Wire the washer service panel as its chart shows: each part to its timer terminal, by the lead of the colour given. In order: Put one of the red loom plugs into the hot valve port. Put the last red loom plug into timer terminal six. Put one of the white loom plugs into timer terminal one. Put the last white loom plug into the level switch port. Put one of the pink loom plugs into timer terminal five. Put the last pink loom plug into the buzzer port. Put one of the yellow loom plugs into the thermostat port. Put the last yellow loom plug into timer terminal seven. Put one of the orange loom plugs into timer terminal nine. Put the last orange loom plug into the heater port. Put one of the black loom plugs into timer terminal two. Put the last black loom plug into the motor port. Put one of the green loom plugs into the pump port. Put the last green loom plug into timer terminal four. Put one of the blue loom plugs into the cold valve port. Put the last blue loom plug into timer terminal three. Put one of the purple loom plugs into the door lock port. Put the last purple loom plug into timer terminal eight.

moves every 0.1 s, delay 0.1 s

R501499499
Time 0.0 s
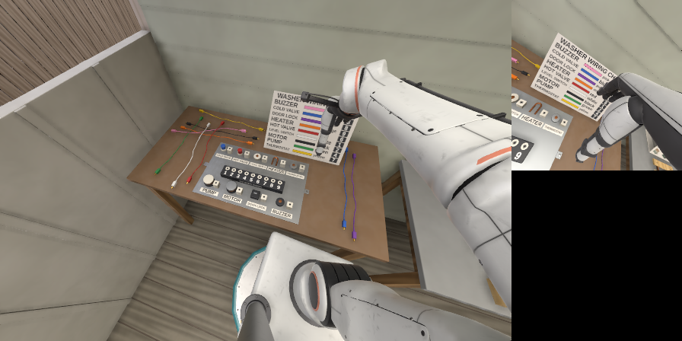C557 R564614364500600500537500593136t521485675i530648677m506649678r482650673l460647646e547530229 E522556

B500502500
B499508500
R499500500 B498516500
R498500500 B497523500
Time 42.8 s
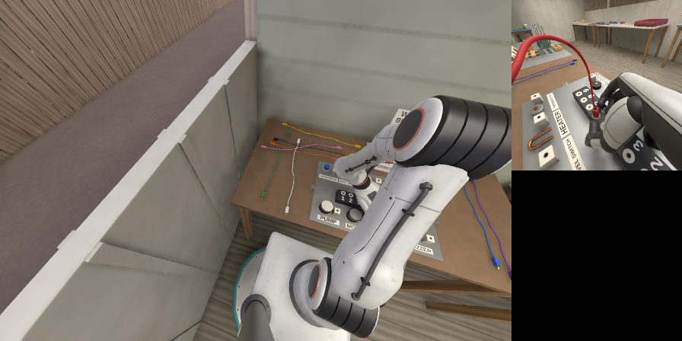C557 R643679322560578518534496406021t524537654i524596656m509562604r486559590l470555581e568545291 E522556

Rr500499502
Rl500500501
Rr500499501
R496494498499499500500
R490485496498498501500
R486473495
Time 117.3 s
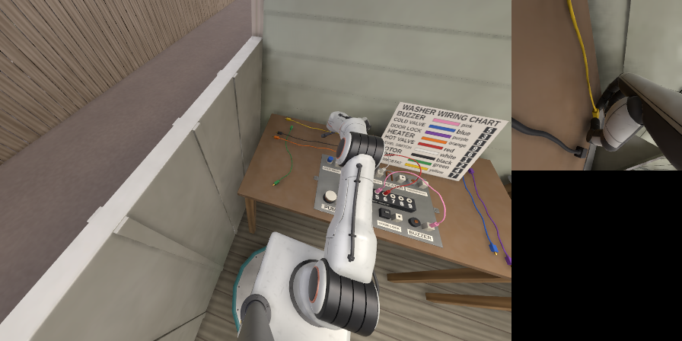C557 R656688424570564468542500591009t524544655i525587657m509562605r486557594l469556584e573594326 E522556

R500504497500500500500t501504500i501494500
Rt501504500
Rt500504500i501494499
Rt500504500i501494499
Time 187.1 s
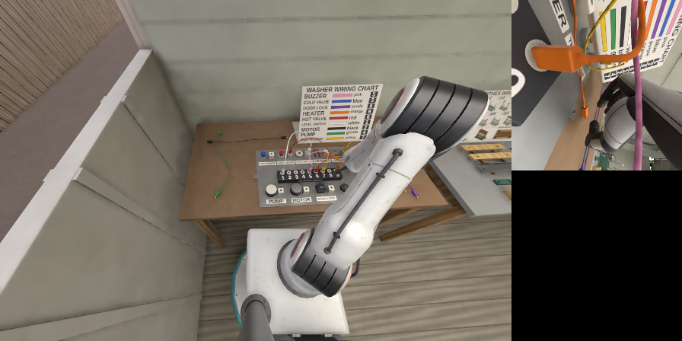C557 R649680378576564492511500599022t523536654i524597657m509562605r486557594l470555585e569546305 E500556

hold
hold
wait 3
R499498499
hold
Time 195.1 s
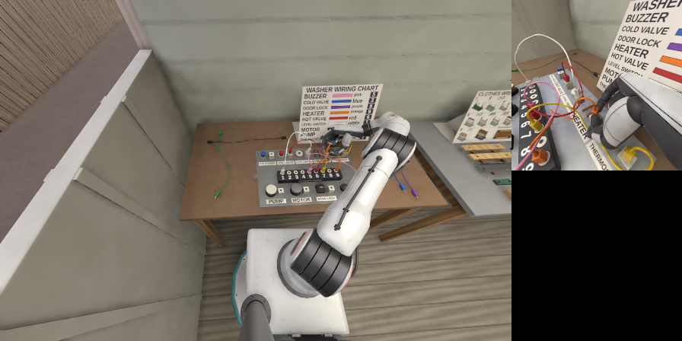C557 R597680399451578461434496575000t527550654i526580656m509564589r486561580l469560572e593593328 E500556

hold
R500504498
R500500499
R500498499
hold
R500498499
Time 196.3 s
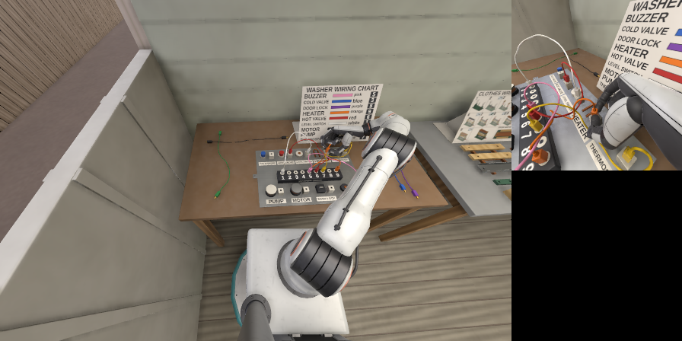C557 R596679398452578461434497575001t526550655i527580657m509564589r486561580l469560572e593593327 E500556

Rt500498499i500502499
R499500499t500497499i500502499
Rt500493500i499509500m500499506r500497504l501498504
Rt498489500i498514500m500499508r500498504l500498504
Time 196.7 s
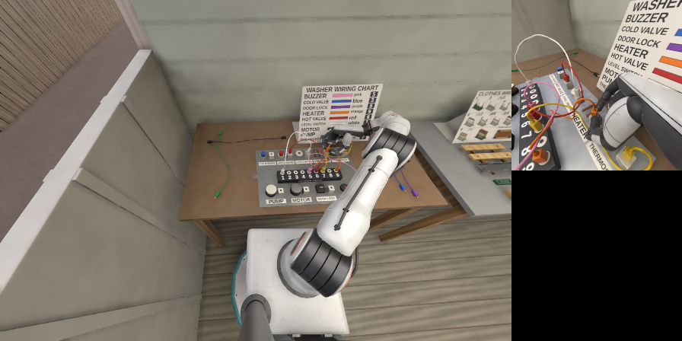C557 R597680398452578461434497575007t526546654i526583656m509564589r486561580l469559572e593593327 E500556

Rt498492500m500500508r500497509l501497508
Rm500500508r500499506l500499505
Ri500501500m500499507l500500504
Rm500499506r500500503l501500502
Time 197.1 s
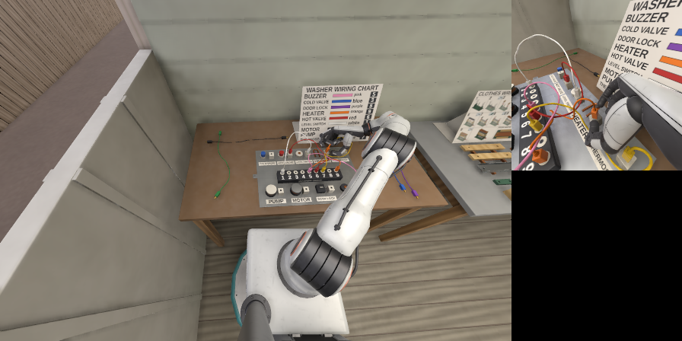C557 R597680398452578461434497575022t524537654i524597656m509563601r486558589l469556580e593593327 E500556

Rr500500503l501500502
Rr500500503l501500502
Rr500500502l500500502
Rr500499502l500499502
hold
R503494498
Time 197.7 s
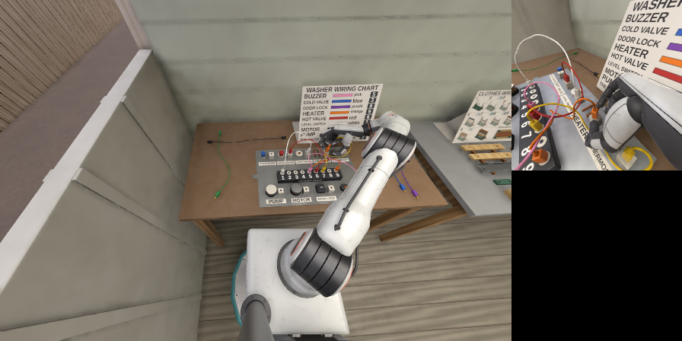C557 R597680398452578461434497575021t524537654i524597656m509562605r486558593l469556584e593593327 E500556

R509487495l501500500
R515477492
R520468489
R524460487501500500500
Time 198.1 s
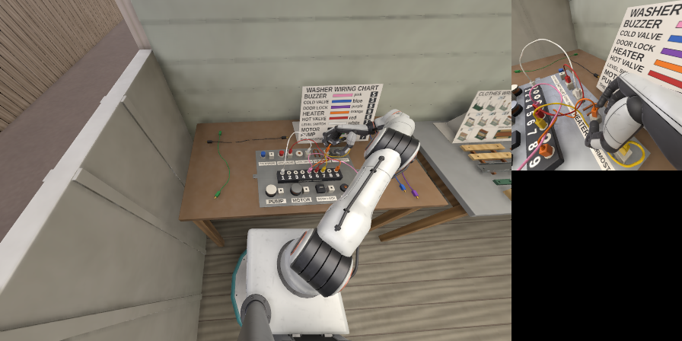C557 R599676397452578461434497575021t524537654i524597656m509562605r486557594l470555584e594591326 E500556

R527454483501502500500
R528449480502505499500
R527447478505509498500
R520445480507511497500
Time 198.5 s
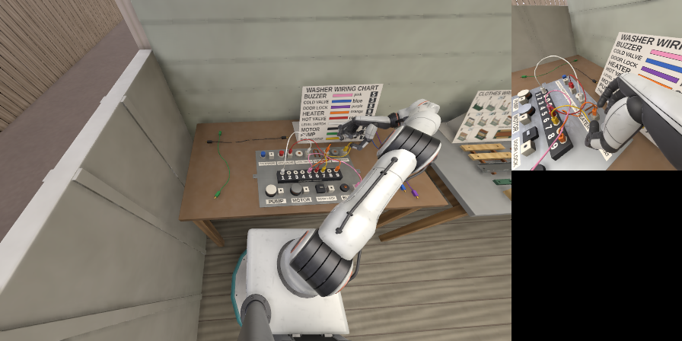C557 R612656390451580465437495578021t524537654i524597656m509562605r486557594l470555584e597583319 E500556

R506444484508510497500
R488446491508508497500
R469452498508505497500
R456461504507503498500
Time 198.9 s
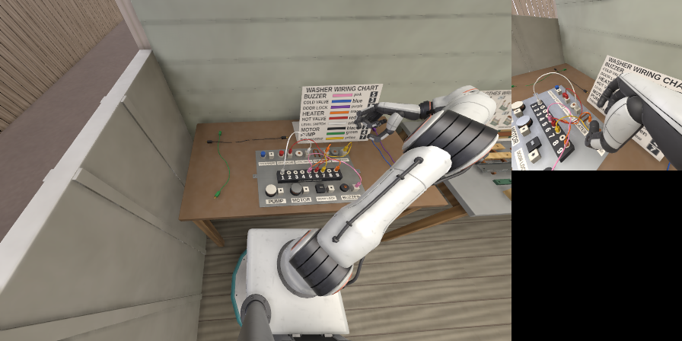C557 R616632385450585483450487585021t524537654i524596656m509562605r486557594l470555584e591560305 E500556

R448470507506502500500
R443478508506502501500
R441486509505503502500
R441492510505503503500
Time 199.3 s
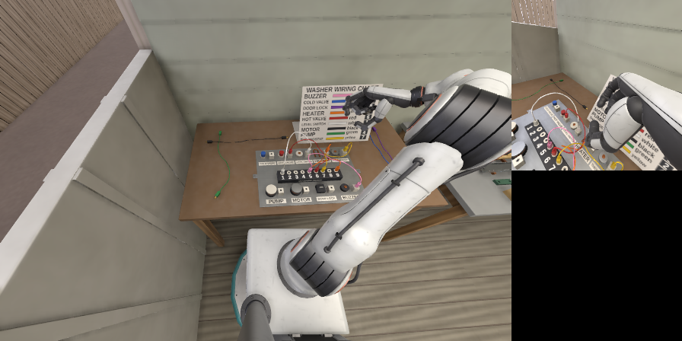C557 R594618389451587494453480586021t524537654i524596656m509562605r486557594l470555584e575544296 E500556

R440497510504503503500
R440499510504504503500
R440500510504505503500
R440500510503505503500
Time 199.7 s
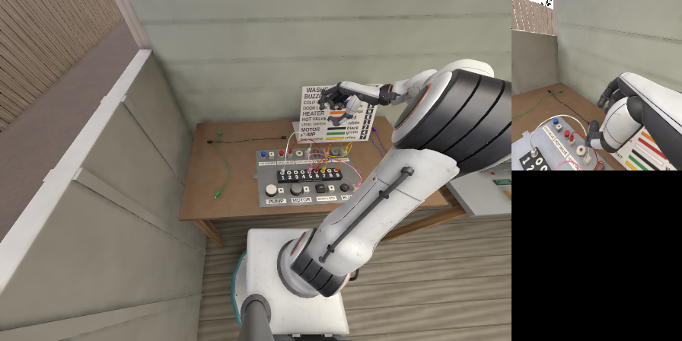C557 R571616393449586501457474587021t524537654i524596656m509562605r486557594l470555584e561536289 E500556

R439500511503505503500
R440500511503505503500
R441500510503505503500
R440502511502504504500
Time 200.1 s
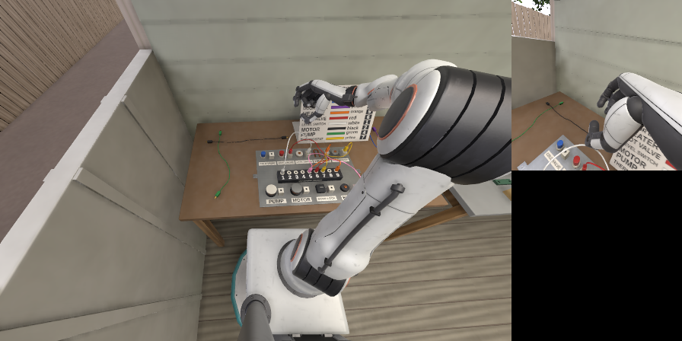C557 R545616399446583508465469588021t524537654i524596656m509562605r486557594l470555584e551532283 E500556

R440505511501504504500
R441512511499505503500
R443518511497505503500
R447524511495505504500
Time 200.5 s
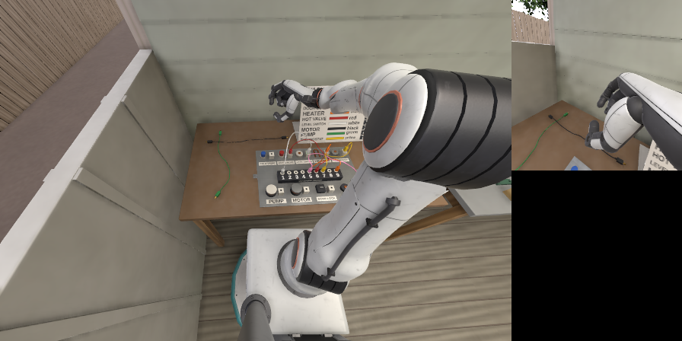C557 R516619404442581512473468591021t524537654i524596656m509562605r486557594l470555584e545531280 E500556

R448530511494506503500
R450534511494506502500
R450535511493506501500
R452535511493506500500
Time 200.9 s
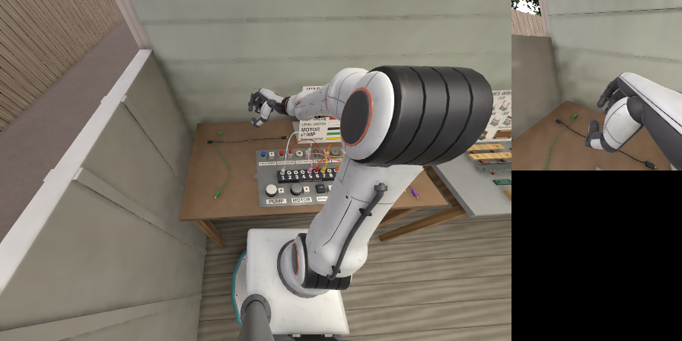C557 R492632409440580508481476595021t524537654i524596656m509562605r486557594l470555584e540533288 E500556

R451535511494505500500
R451534510494505499500
R451534510494505499500
R451534511495505499500
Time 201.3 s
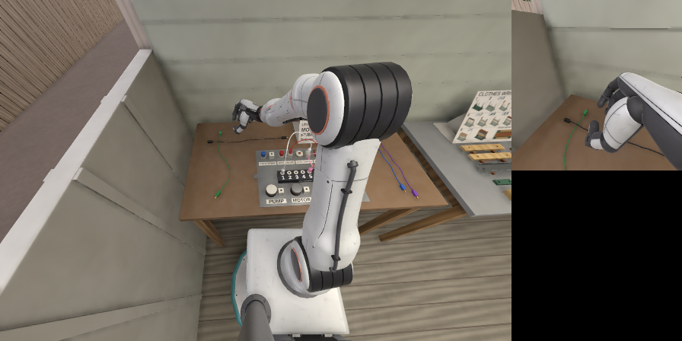C557 R471648413441581503488488599021t524537654i524596656m509562605r486557594l470555584e533538300 E500556

R450535511496504498500
R450534511496504498500
R451534510496504499500
R456533509498503499500
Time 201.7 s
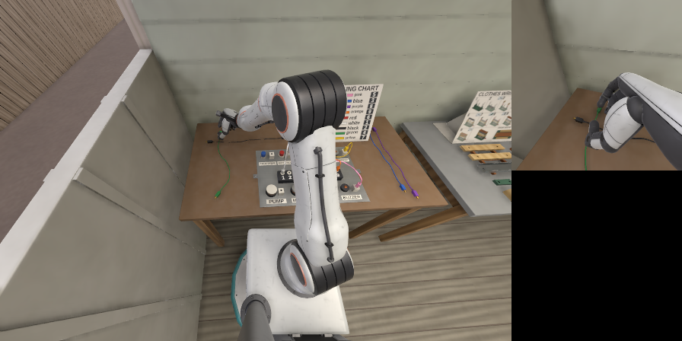C557 R450664418443582499494497600021t524537654i524596656m509562605r486557594l470555584e521547311 E500556

R465531508499502499500
R477526507
R489522504500501500500
R497515502
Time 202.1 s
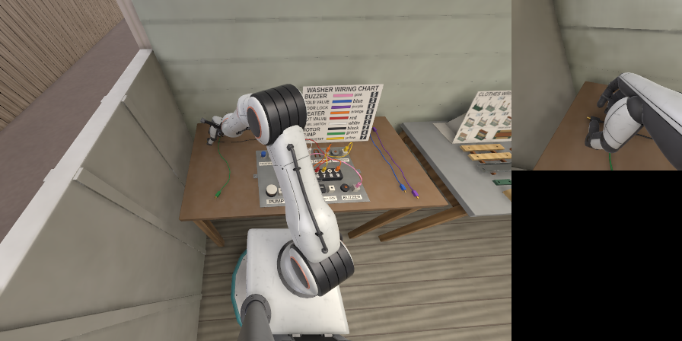C557 R435678420445583498496500600021t524537654i524596656m509562605r486557594l470555584e511558319 E500556

R500506502
hold
hold
R501499499
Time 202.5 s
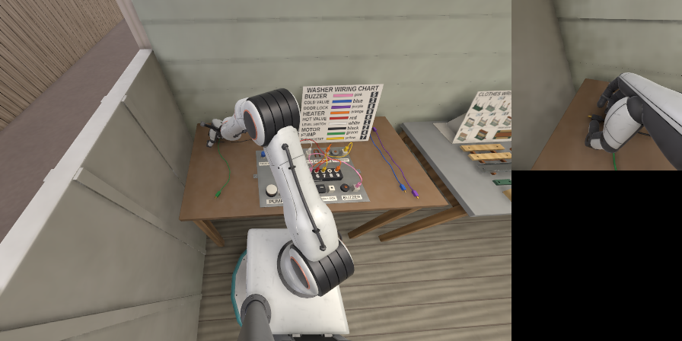C557 R434682421444583498497501600021t524537654i524596656m509562605r486557594l470555584e509561321 E500556

R501502500t500505500i500495500
R502508502
R502513503i501495500
R502515502i501495500
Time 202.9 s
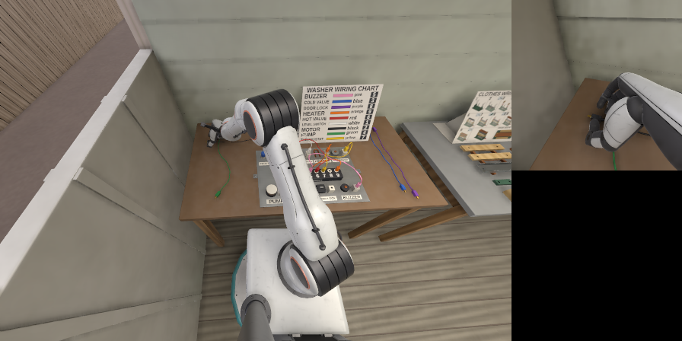C557 R434684422445583498497500600016t524540654i524593656m509562605r486557594l470555584e509562322 E500556

R502512501t501501500i501495500
R502509500t500502500i500495500
R501505500t500503500i500495500
Rt500504500i500495500
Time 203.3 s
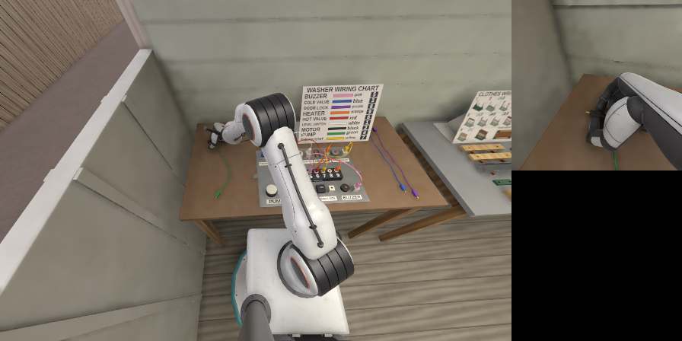C557 R434689422444583498497500600012t524542654i525588656m509562605r486557594l470555584e508565325 E500556

Rt500504500i501495500
Rt500504500i501495500
Rt499504500i500495500
Rt499504500i500495500
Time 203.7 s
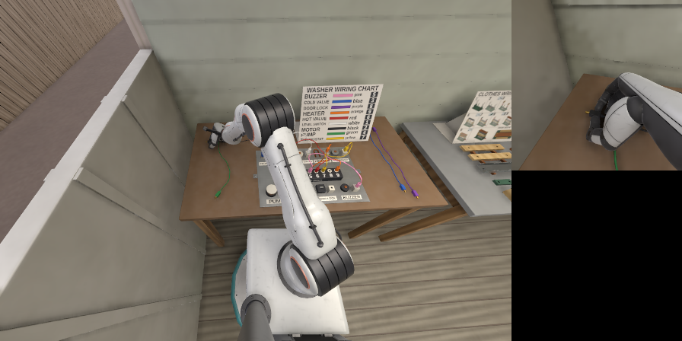C557 R434690423445583498497500600005t525546654i526582657m509562605r486557593l470555584e508566325 E500556

R501501498t499504499i500496498
R501497498t501515494i503486492m500500497r500501497l500501497
R501491498t502525488i505477485m500499495r500500496l501500496
R501483498t503526487i505475484r500500496l501501496
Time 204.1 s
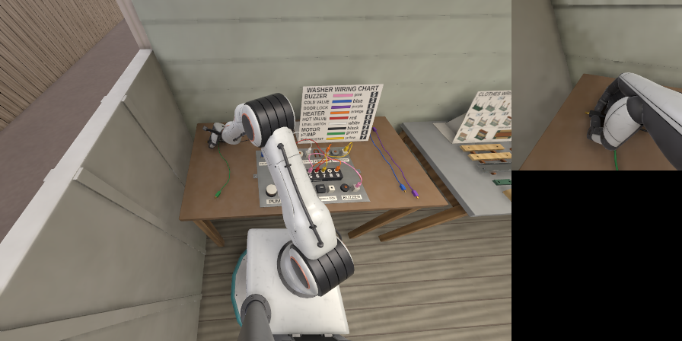C557 R434690423445583498497500600001t525548654i526579657m509562605r486557593l470556584e508565325 E500556

R501481498t502522489i504478487m500500495r500500496l501501496
R501488499t502517492i503482490m500500495r500500496
Rt502513494i502486492m500500496r500501496l500501497
Rt502512494i501487492m500500496r500501496l500501497
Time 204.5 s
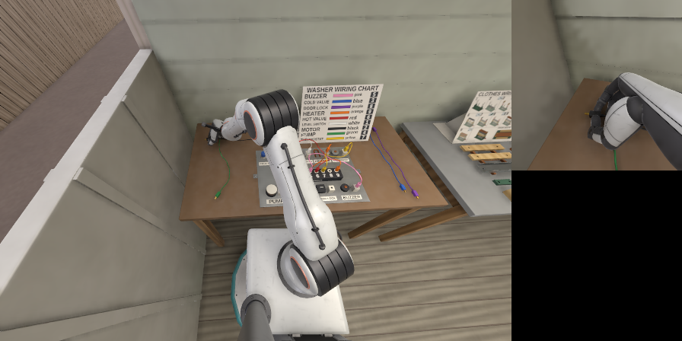C557 R434684422445583498497500600000t524550654i527579657m509561597r486557587l470557578e509562323 E500556

Rm500500496r500501496l500501497
Rm500500496r499501496l500501497
Rm500501497l500501497
Rm500502498r499502498
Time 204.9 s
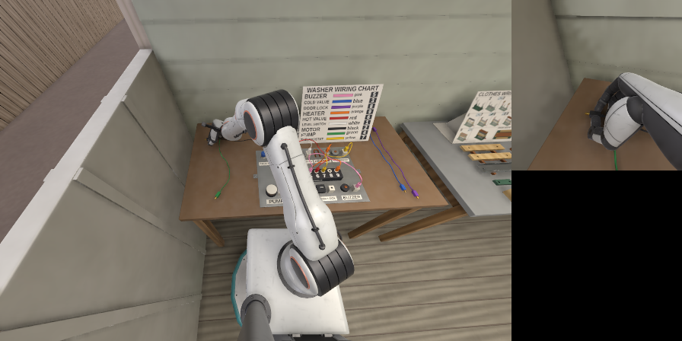C557 R434684422444583498497500600000t524549654i526579657m509561592r486558582l470558574e509562323 E500556

hold
Rm500502498r500502499
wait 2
R502489498
R503479498500500501500
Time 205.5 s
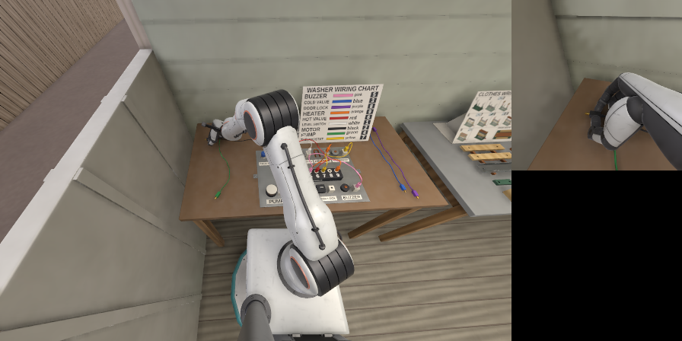C557 R434684422444583498497500600001t524549654i526579657m509564589r486560580l469559572e509562322 E500556

R511468498499502504500t502514494i503486492
R521463495498505506500t502513495i503487493
R531455495496508510500t502514494i503486492
R536453493494510513500t502517492i503483490
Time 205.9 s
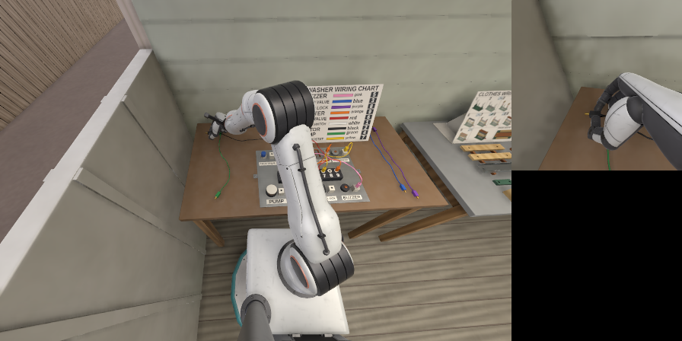C557 R439671422440580500501501600001t524549654i527579657m509564588r486560580l469559572e514554317 E500556

R539452493493511516500t502519491i503481488
R539451492493512517500t503522489i505478486
R539452492492512518500t504524487i506476484
R539451492492511519500t504527485i506474481
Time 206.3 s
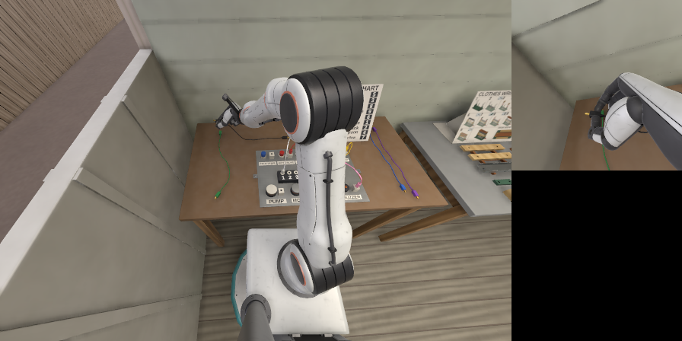C557 R455646420422562507519514597001t524549654i526579657m509564588r486560580l469559572e525542306 E500556

R539452492491511520500
R539453493490511521500i506474482
R541453492490511521500
R544456491489511521500
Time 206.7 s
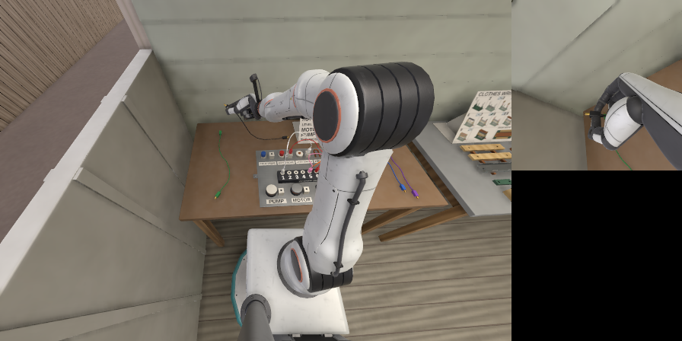C557 R469627418410541514529531591001t523550654i526579657m509564588r486560580l469559572e534535293 E500556

R548465491487512521500
R551476491486512521500
R553486490485512520500
R552494490484512519500
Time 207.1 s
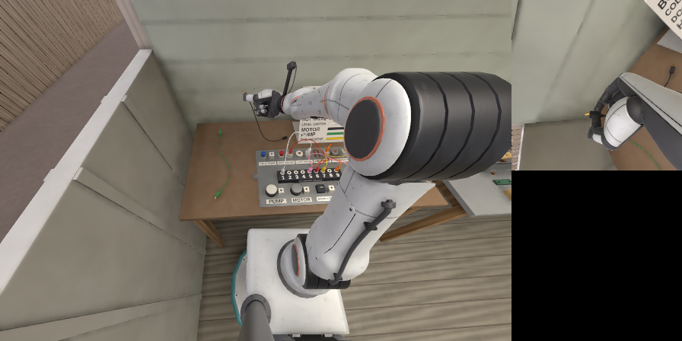C557 R489610415405515527531556576001t523550654i526579657m509564588r486560580l469559572e540531281 E500556

R551499490483512519500
R550502491483512519500
R550502491483513519500
R549501490483513518500
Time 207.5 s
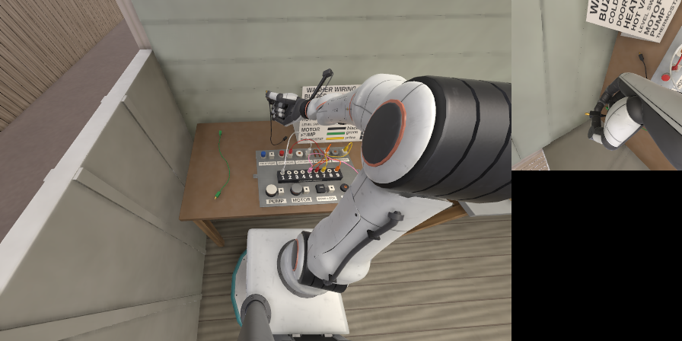C557 R515609411412496547523584550001t523550654i526579657m509564588r486560580l469559572e543530276 E500556

R549501490483513518500
R549501490484513519500
R548500491484513519500t505528485i506473481
R549500491484513519500
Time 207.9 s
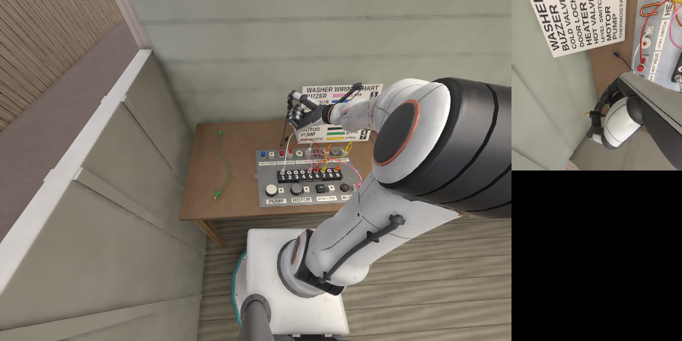C557 R534609408424488564507596527001t523550654i526579657m509564588r486560580l469559572e545530274 E500556

R549499491484513519500
R550500490484513519500
R550499489485514518500
R548499486484514519500
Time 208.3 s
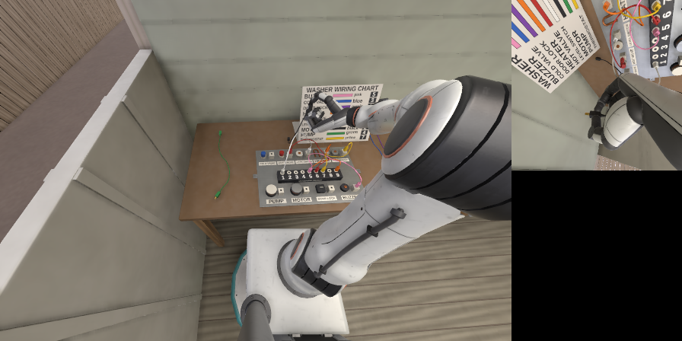C557 R559609405445487583479598501001t523550654i526579657m509564588r486560580l469559572e548530274 E500556

R528502476483512519500
R505508467482509519500
R489517467481506519500
R483526471480504519500
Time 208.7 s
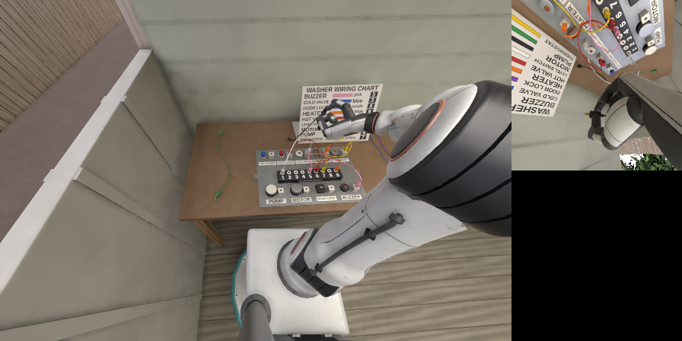C557 R569611396461496592455588484001t523550654i526579657m509564588r486560580l469559572e548530271 E500556

R481531475479503519500
R482533476479503518500
R483534477478502518500
R483533477477502517500
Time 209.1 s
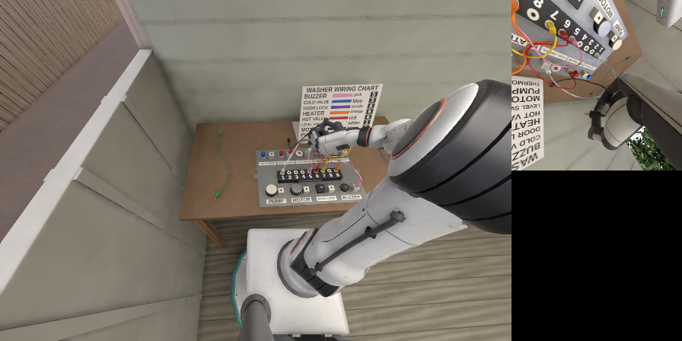C557 R561626383466518592429560462001t523550654i526579657m509564588r486560580l469559572e549530271 E500556

R483533478477502517500
R483533478477501517500
R484535478476501516500
R484535478476501515500
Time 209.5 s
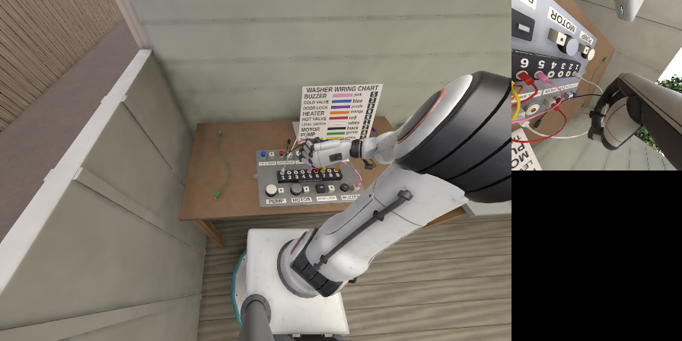C557 R554642372461540583417524450001t523550654i526579657m509564588r486560580l469559572e555532279 E500556

R483536478477501515500
R485538480479501513500
R489540488487502508500
R491540496495502504500
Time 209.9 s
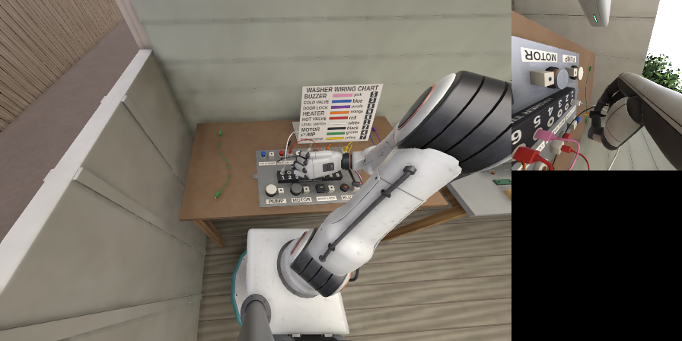C557 R547660362453556568414490450001t523550654i526579657m509564588r486560580l469559572e564537290 E500556

R488528502499500500500
R486514507501498498500
R490504505501498498500
hold
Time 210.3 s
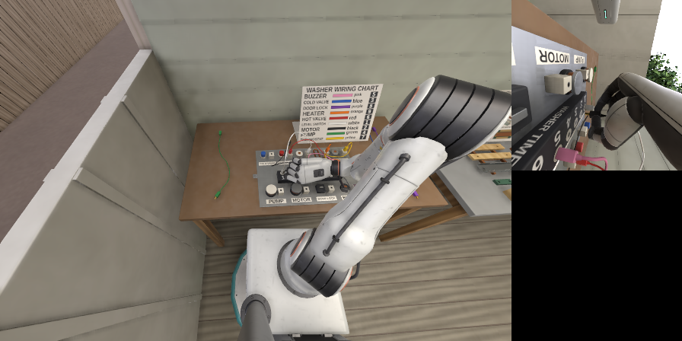C557 R542670364452556568414488450001t523550654i526579657m509564588r486560580l469559572e569543300 E500556

Rt504526486i505474483r500501499
Rt504522489i505477486m500500499r499502498l500501499
Rt503518492i503481489m500501497r499501497l500501498
Rt503514494i503485492m500501498r499501498
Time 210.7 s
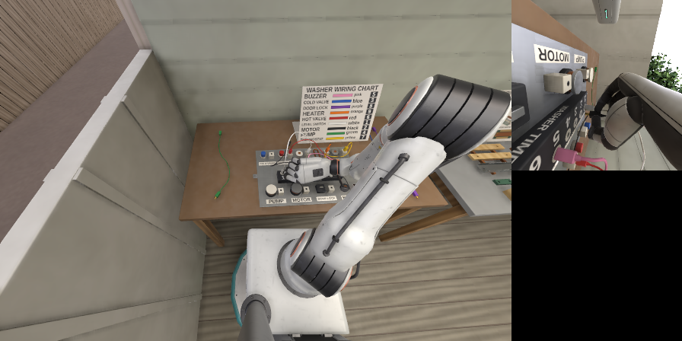C557 R541670364452557567415489449001t523549654i526578658m509565588r485562579l469560571e569543300 E500556

R500500500i502486492m499500500
R499500500m500499502r500500501l500500501
R499500500
hold
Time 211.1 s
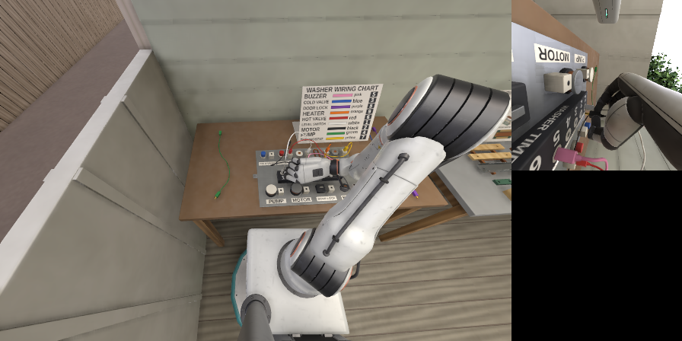C557 R541671364452557567415489449001t524549655i526578658m509565588r485561578l468560571e569543300 E500556

hold
R501502501499500501500
R501505502498500502500
R501505502t502514494m500500501l501499501
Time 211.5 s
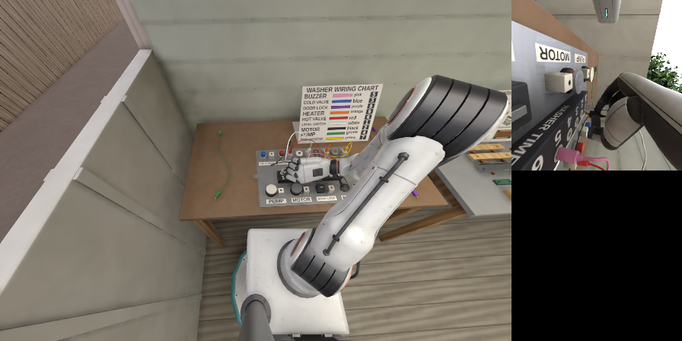C557 R541671365452557567415488449001t524549655i526578658m509564588r485561579l468560571e569544301 E500556

R500504500
R500505499
R500506499
hold
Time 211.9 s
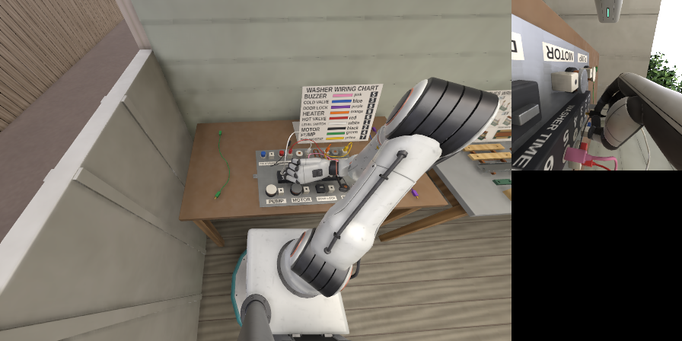C557 R541674365451557566415486449001t524549655i526579658m509564589r485561579l468559572e571546303 E500556

Rt502516492i503483490
Rt503519491i504480488
Rt504521489i501478486
Rt505523488i497477485
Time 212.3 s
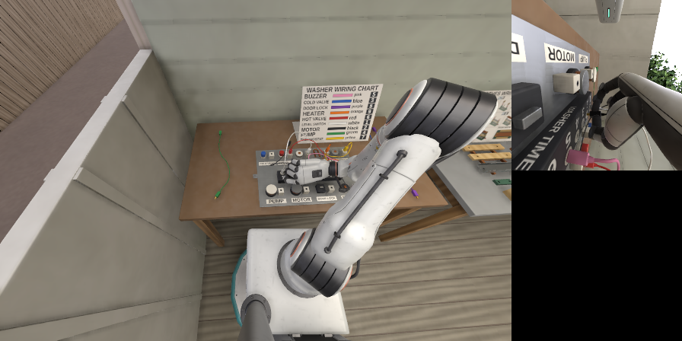C557 R541674365451557566415486449000t522550654i531578658m509564589r485561579l468559572e571546304 E500556

Rl501500500
Rt506524488i505475484
Rt506527486i505473481
Rt506528485i505472480
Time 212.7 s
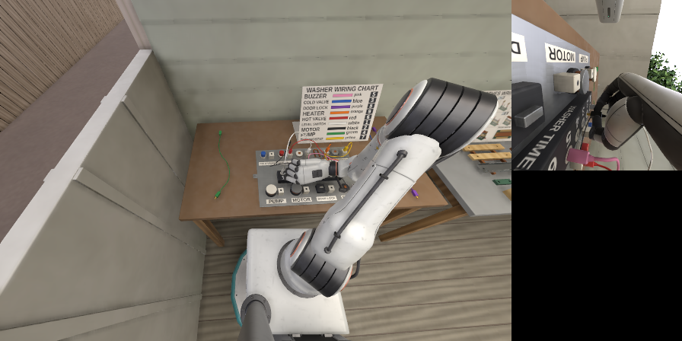C557 R541674365451557566415486449000t521550654i526579658m509564589r485561579l468560572e571546304 E500556

Rt507528485
hold
hold
hold
hold
